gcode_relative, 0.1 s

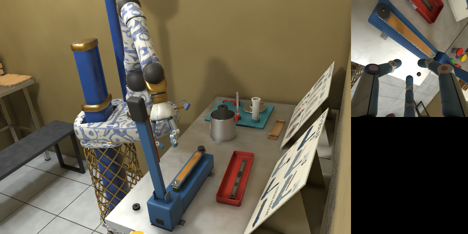R 264 -383 967, 17 -30 -94, -22 -94 26, 41, tips 0 -28 147, 25 14 146, -25 14 147. Base. Camera 476 -1286 1533, -17 88 -45, 98 15 -10

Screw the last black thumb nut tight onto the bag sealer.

G91 G1 X-12.6 Y-17.0 Z-9.6 A0.2 B3.1 C7.8 S41.2
